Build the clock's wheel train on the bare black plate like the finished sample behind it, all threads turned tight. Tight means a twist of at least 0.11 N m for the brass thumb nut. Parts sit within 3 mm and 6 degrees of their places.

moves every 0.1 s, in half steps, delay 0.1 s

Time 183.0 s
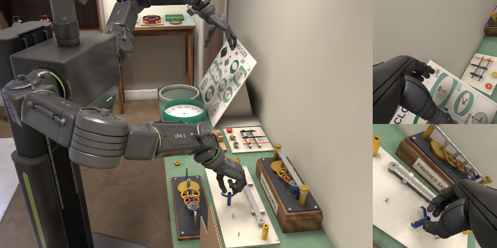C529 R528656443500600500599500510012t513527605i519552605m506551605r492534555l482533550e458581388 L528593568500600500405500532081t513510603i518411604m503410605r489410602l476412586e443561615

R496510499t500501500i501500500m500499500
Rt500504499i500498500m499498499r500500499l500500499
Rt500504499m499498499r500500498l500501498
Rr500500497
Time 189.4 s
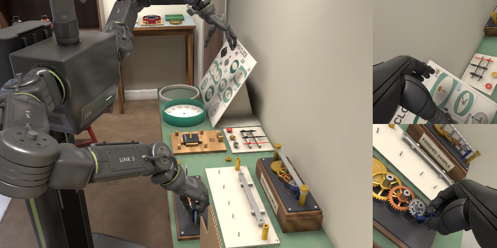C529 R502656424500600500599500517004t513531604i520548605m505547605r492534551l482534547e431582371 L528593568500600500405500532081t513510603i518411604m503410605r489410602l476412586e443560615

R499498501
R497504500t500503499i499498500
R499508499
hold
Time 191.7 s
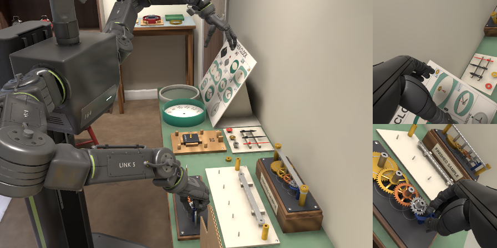C529 R503656424500600500592500540004t513531604i520548605m505547605r492534551l482534547e430581370 L528592568500600500405500532081t513510603i518411604m503410605r489410602l476412586e443560615

R499502499
hold
hold
hold
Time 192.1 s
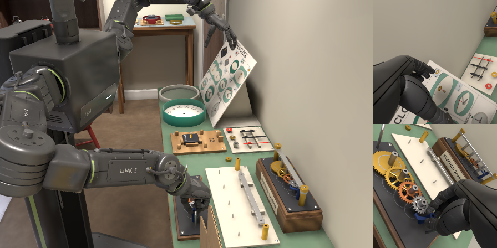C529 R503656424500600500586500551004t513531604i520548605m505547605r492534551l482534547e430581370 L528593568500600500405500532081t513510603i518411604m503410605r489410602l476412586e443559615

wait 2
Rt500502500i500499500m500499500
Rt500501500i500499500m500499500
Rt500499500i500501500m500501500
Rt500498500i500502500m500502500
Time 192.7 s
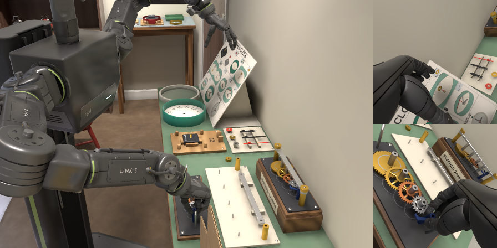C529 R503656424499600500586500550004t513531604i520547605m505547605r492534551l482534547e430581370 L528593568500600500405500532081t513510603i518411604m503410605r489410602l476412586e443559615

Rt500498500i500503500m500503500
Rt500497500i500504500m500503500
Rt500498500i500504500
hold
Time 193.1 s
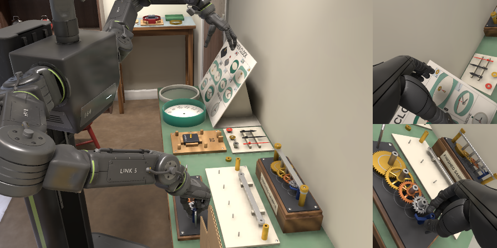C529 R503657424499600500586501550010t512528604i520550605m505550605r492534551l482534547e430581370 L528593568500600500405500532081t513510603i518411604m503410605r489410602l476412586e443559615

Ri500503501
hold
hold
R497498500
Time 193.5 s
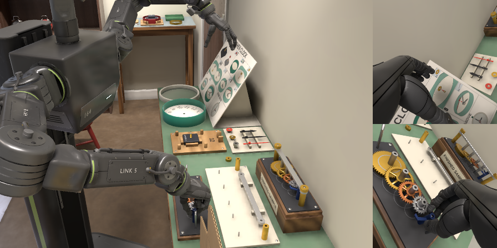C529 R503656424499600500586501550012t513527604i520552605m505551605r492534551l482534547e430581370 L528592568500600500405500532081t513510603i518411604m503410605r489410602l476412586e443559615

R497490500t500498500i500504500m500504500r500500501l500500501
R497470500t500497500i500505500r500500502
R499462499t500497500i500502500l501499502
R497470500r500500502l501499502
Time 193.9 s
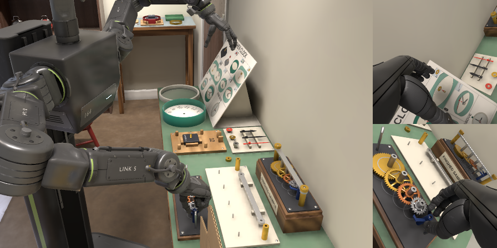C529 R503654424499600500586501550017t512525604i520556605m505554605r492534552l482533547e429580370 L528593568500600500405500532081t513510603i518411604m503410605r489410602l476412586e443559615

R499484501i500499500m500501500
Rr500500502l500500501
Rl500500501
hold
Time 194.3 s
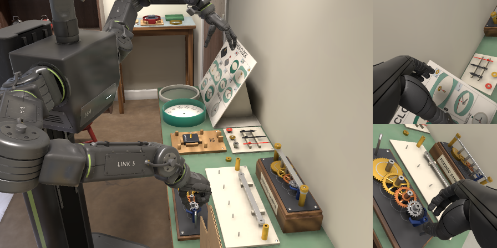C529 R503651424499600500586501550019t512524604i520555605m505555605r492534554l482533549e429578370 L528593568500600500405500532081t513510603i518411604m503410605r489410602l476412586e443559615

R500498500t500497500i500502500m500503500
R517490494500506500500
R539482487500512500500
R576482477500522500500
R605490469500530500500
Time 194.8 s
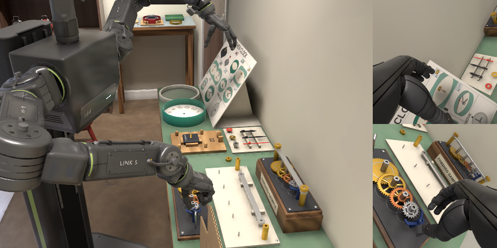C529 R505650423499600500588501548024t512521604i520557605m505558605r492534555l482533550e430578370 L528592568500600500405500532081t513510603i518411604m503410605r489410602l476412586e443559615

R626496464500536497500e582498541
R633500462500538497500
R636498462500540497500
R633500462499538499500
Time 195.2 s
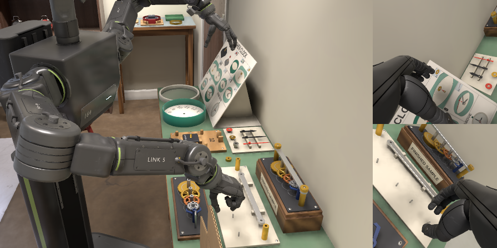C529 R524649418499600500595501531024t512521604i520557605m505558605r492534555l482533550e442577376 L528593568500600500405500532081t513510603i518411604m503410605r489410602l476412586e443560615

R608514469499532499500
R576530477499524499500e558526546
R541532486e534522528
Re516510515
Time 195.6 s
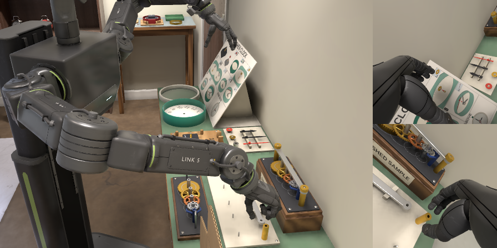C529 R544651412498600500599502513024t512521604i520557605m505558605r492534555l482533550e455581385 L528593568500600500405500532081t513510603i518411604m503410605r489410602l476412586e443560615

hold
hold
hold
hold
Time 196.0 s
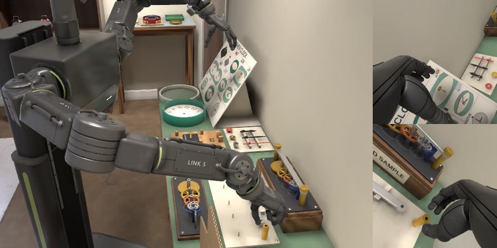C529 R546654411499600500600501510024t512521604i520557605m505558605r492534555l482533550e457582387 L528592568500600500405500532081t513510603i518411604m503410605r489410602l476412586e443560615

R500508500
R500518500t500503500i500498500m500498500
R501526501500498497500t500505500i500495500m500495500
R501528501t500505500
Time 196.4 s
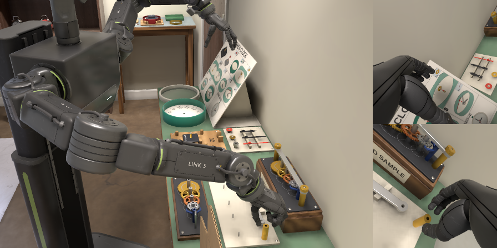C529 R546655412499600500599501510022t512523604i520556605m505557605r492534555l482533550e457583387 L528593568500600500405500532081t513510603i518411604m503410605r489410602l476412586e443560615

Rt500504500i500495500m500495500
Rt500504500i500496500m500495500
R497502500t500501500i500499500m500499500
Rt501504499i500498499m500499499r500500499l500501499
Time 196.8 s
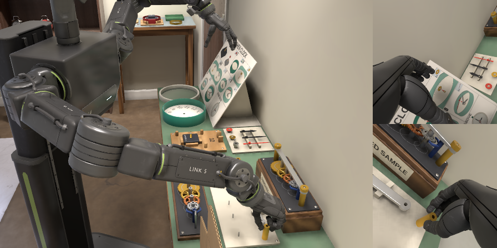C529 R547659412500600500599500511011t512527604i520550605m505551605r492534555l482533550e458585387 L528593568500600500405500532081t513510603i518411604m503410605r489410602l476412586e443560615

Rr500500498l500500498
Rt500504499i500498500m500498500
Rm500498500r500500498l500500498
Rr500500498
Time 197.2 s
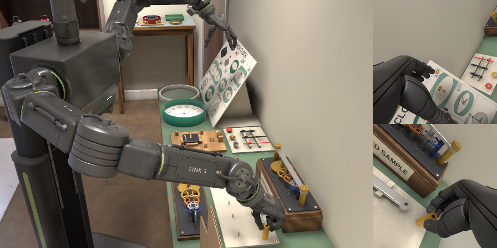C529 R547659412500600500599500511010t513528604i520550605m505551605r492534553l482533548e458585387 L528593568500600500405500532081t513510603i518411604m503410605r489410602l476412586e443560615

R497488500t500504499m500498499
R497468500l501501499
R496450499i500498499
R493438499
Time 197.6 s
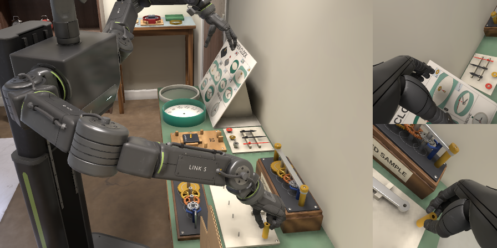C529 R547656412500600500599500511009t513528604i520550605m505551605r492534552l482534547e458584387 L528593568500600500405500532081t513510603i518411604m503410605r489410602l476412586e443560615

R480430501e478458485
R458420504e465448476
R428428510e446446464
R401448512e430458455
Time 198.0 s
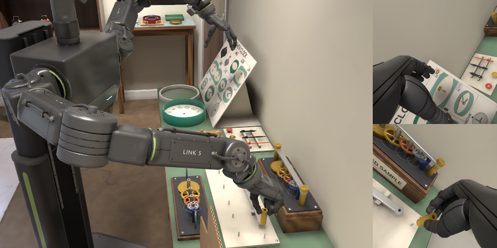C529 R543644412501600500599499511009t513528604i520549605m505551605r492534551l482534546e454578385 L528593568500600500405500532081t513510603i518411604m503410605r489410602l476412586e443560615

R385472516e420474451
R378490517e420490453
R375498517e418498456
R375500520e415502459
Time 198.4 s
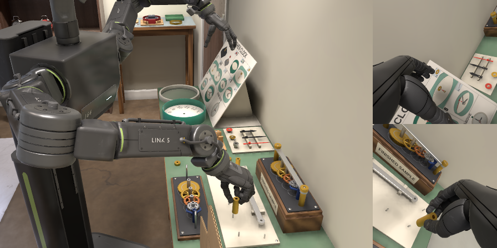C529 R525639415501600500599499511009t513528604i520549605m505551605r492534551l482534546e441572377 L528592568500600500405500532081t513510603i518411604m503410605r489410602l476412586e443560615

R385502519
R403504516
R432508511
R462512506
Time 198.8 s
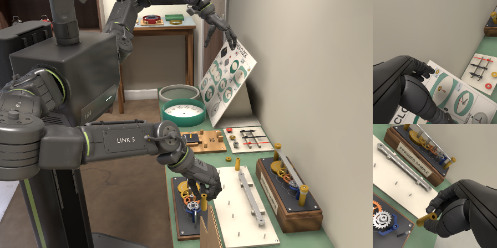C529 R507640418501600500599499511009t513528604i520549605m505551605r492534551l482534546e428573371 L528592568500600500405500532081t513510603i518411604m503410605r489410602l476412586e443560615

R483512501
hold
hold
R497500500
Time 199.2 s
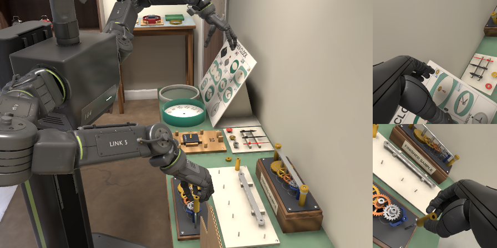C529 R504642419500600500599500511009t513528604i520549605m505551605r492534551l482534546e425575369 L528593568500600500405500532081t513510603i518411604m503410605r489410602l476412586e443560615

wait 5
R497500500
R496502502
R496508502
R497512500
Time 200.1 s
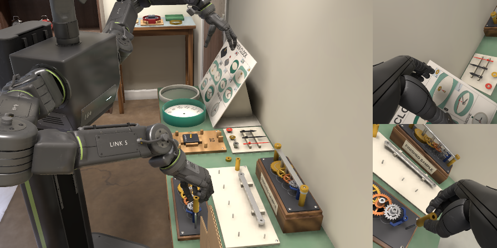C529 R504642419500600500599500511009t513528604i520549605m505551605r492534551l482534546e425575369 L528593568500600500405500532081t513510603i518411604m503410605r489410602l476412586e443560615

R497514500
R499512499
R497512500
R497514500
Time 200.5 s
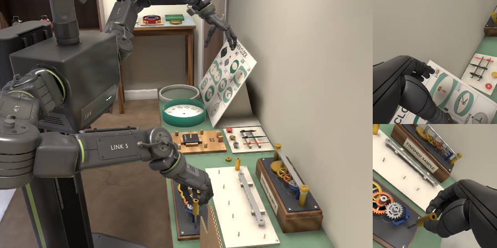C529 R504644419500600500599500511009t513528604i520549605m505551605r492534551l482534546e426576369 L528593568500600500405500532081t513510603i518411604m503410605r489410602l476412586e443560615

R497514500
R497514500
R497512500
R497514500
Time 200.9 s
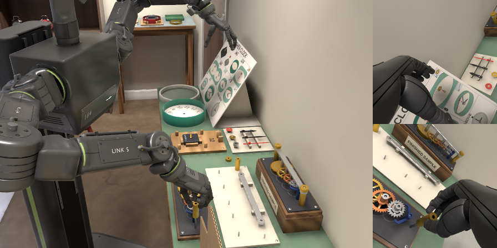C529 R503647419500600500599500511009t513528604i520549605m505551605r492534551l482534546e426577369 L528593568500600500405500532081t513510603i518411604m503410605r489410602l476412586e443560615

R499514499
R499514499
R499512499
R497512500
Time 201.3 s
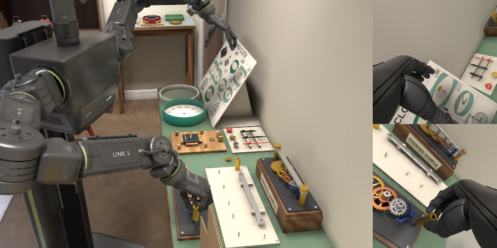C529 R504649419500600500599500511009t513528604i520549605m505551605r492534551l482534546e427579369 L528593568500600500405500532081t513510603i518411604m503410605r489410602l476412586e443560615

R497514500
R499514501e507500501
R499514501
R497512500
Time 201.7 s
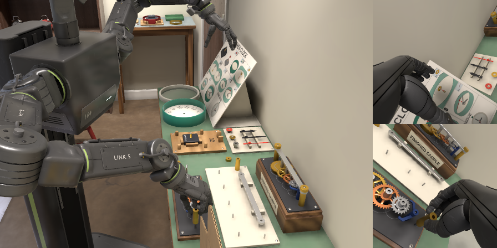C529 R504652419500600500599500511009t513528604i520549605m505551605r492534551l482534546e428580370 L528592568500600500405500532081t513510603i518411604m503410605r489410602l476412586e443560615

R497514500
R499514499
R499514499
R499512499
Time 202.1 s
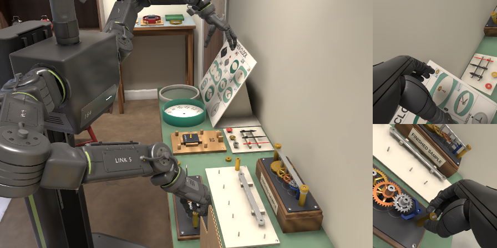C529 R503655419500600500599500511009t513528604i520549605m505551605r492534551l482534546e428581370 L528593568500600500405500532081t513510603i518411604m503410605r489410602l476412586e443560615

R497512500
R499510501
R499506501t501504499i499499500m500497499
hold
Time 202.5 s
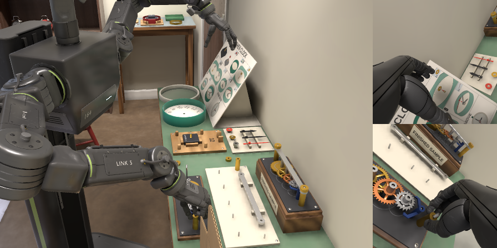C529 R504657419500600500599500511009t513528604i520549605m505551605r492534551l482534546e429582370 L528593568500600500405500532081t513510603i518411604m503410605r489410602l476412586e443560615

hold
hold
hold
R499502499
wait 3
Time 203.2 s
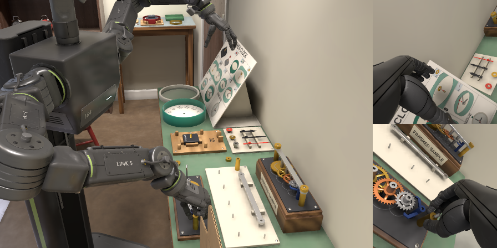C529 R504657419500600500599500511009t513528604i519549605m505550605r492534551l482534546e429582370 L528593568500600500405500532081t513510603i518411604m503410605r489410602l476412586e443560615

Rt500502500m500499500
R497498500t500501500i500499500m500499500
Rt500499500i500501500m500501500
R497492500t500498500i500502500m500502500
R500468500t500498500i500503500m500503500
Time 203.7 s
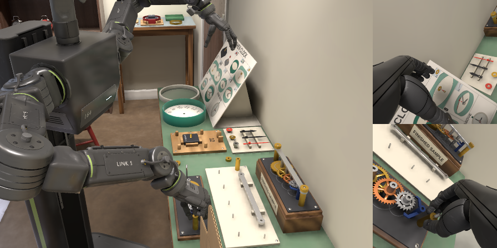C529 R504657419500600500599500511010t513527605i519549605m505550605r492534551l482534546e429582370 L528593568500600500405500532081t513510603i518411604m503410605r489410602l476412586e443560615

R500442503t500497500i500504500m500503500
R509442519t500496500i500506500m500505500r500500502l500500501
R519460542t500496500i500505500l500499502e540474518
R537482572m500503500r500499502l500499502e578482534
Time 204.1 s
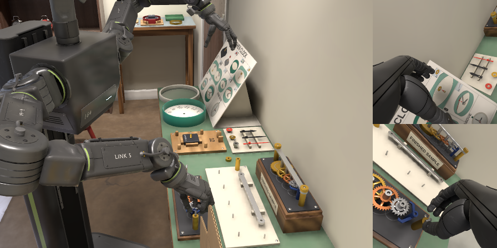C529 R504650420500600500599500511018t513524605i519554605m505555605r492534552l482534547e428579370 L528592568500600500405500532081t513510603i518411604m503410605r489410602l476412586e443560615

R550492596r500500502l500499502e602488551
R558498611i500501500e614496565
R558498617l500500501
R557498618r500500501l500500501
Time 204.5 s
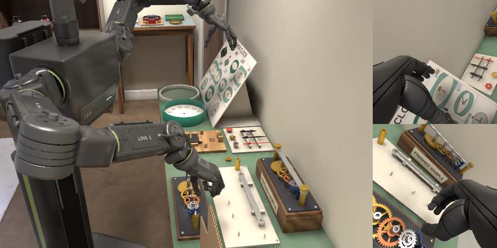C529 R512648434500600500599500511023t513521605i519557605m505557605r492534554l482533549e443576377 L528593568500600500405500532081t513510603i518411604m503410605r489410602l476412586e443560615

R557500618
R558498617e593510591
R558500617e586506599
R560498615e579508606
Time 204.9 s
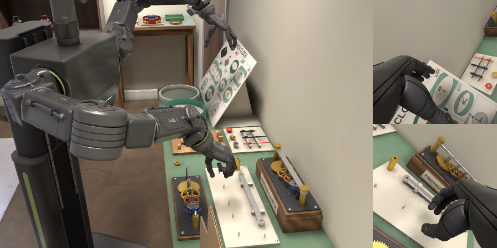C529 R522648453500600499599501511024t513521605i519557605m505557605r492534555l482533550e461578391 L528593568500600500405500532081t513510603i518411604m503410605r489410602l476412586e443560615

R558500617e571514609
R560502615501500499500e562520612
R555510608e551524607
R541524582e536528585
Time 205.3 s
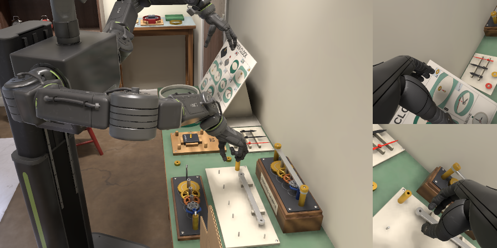C529 R533648473499600499599501511024t513521605i519557605m505557605r492534555l482533550e473579409 L528593569500600500405500532081t513510603i518411604m503410605r489410602l476412586e443560615

R526536551
R511532521
R503520506
hold
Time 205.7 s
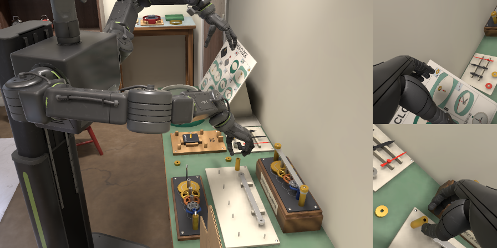C529 R539653485499600500599501511024t513521605i519557605m505557605r492534555l482533550e478584420 L528593569500600500405500532081t513510603i518411604m503410605r489410602l476412586e443560615

R499500499
hold
hold
hold
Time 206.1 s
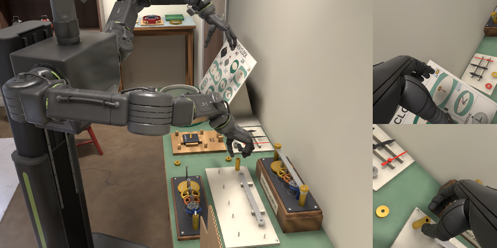C529 R539654485500600500599500511024t513521605i519557605m505557605r492534555l482533550e478585421 L528593569500600500405500532081t513510603i518411604m503410605r489410602l476412586e443560615

hold
R497496497
hold
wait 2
R497508497
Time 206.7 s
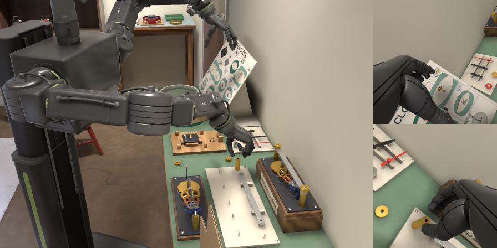C529 R539654484500600500599500511024t513521605i519557605m505557605r492534555l482533550e478584420 L528593568500600500405500532081t513510603i518411604m503410605r489410602l476412586e443560615

R497518497t500503500i500498500m500498500
R497526497t500505500i500496500m500495500
R496526499t500505500i500496500
R496520499t499505500i500496500m500495500
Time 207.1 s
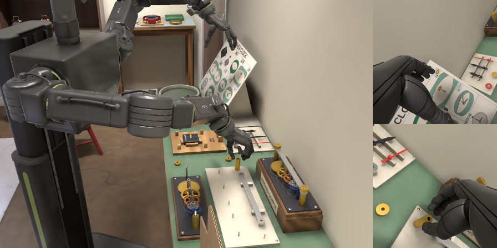C529 R539657484500600500599500511018t513525605i519555605m505554605r492534555l482533550e478586420 L528593568500600500405500532081t513510603i518411604m503410605r489410602l476412586e443560615

Rt499504500i500496500m500496500
Rt500502500i500499500m500499500
Rt501504498i500499499m500499499r500500499l500500499
Rr500500497l500500498
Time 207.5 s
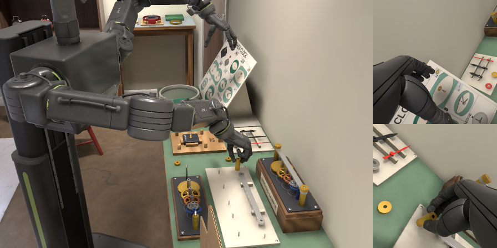C529 R539659484500600500599500511011t513528605i519551605m505551605r492534555l482533550e478588421 L528593568500600500405500532081t513510603i518411604m503410605r489410602l476412586e443560615

Rt500505499i500498500m500497499
Rl501500498
Rt499503500r499501498l501501498
R499488499
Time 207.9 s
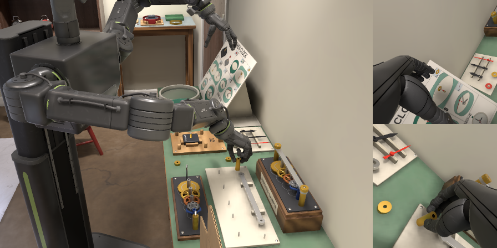C529 R539659484500600500599500511010t513529604i520551605m505551605r492534553l482533548e478588421 L528593568500600500405500532081t513510603i518411604m503410605r489410602l476412586e443560615

R499468499l500501499
R496448499
R494436497t500505498i500498499m500497499e498458496
R480430492500498500500
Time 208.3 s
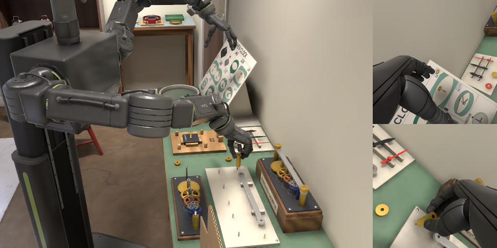C529 R539654484500600500599500511010t512528605i520551605m505551605r491535551l482534546e478586420 L528593568500600500405500532081t513510603i518411604m503410605r489410602l476412586e443560615

R460422485500492500500
R432428473500486500500
R409448462500480500500
R392472455499478501500e454466417
